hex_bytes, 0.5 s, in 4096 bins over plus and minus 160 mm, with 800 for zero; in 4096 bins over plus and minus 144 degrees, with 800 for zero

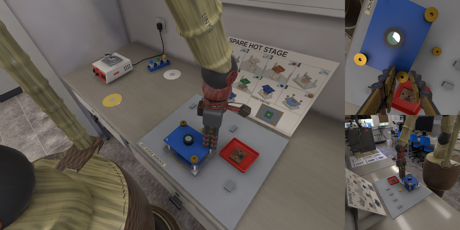R 83 504 342, 0 100 0, 32 0 95, 31. Base. Camera 615, -8 73 68, 99 10 0

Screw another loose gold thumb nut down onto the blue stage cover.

7FB8007FA7FF7FB83AD9A800800800
